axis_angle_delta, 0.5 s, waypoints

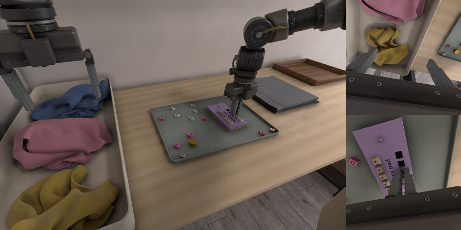R 399 -541 44, 0 0 -100, -38 -92 0, 7. L 549 -35 252, 0 0 -100, -36 -93 0, 110. Camera 192 21 423, 56 -58 -59, -71 -70 1

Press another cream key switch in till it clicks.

right position: -0.1 0.0 -1.4; gripper: 0.8
left position: 0.1 0.0 0.0; rotation: 0.18 0.34 -0.92 0.1
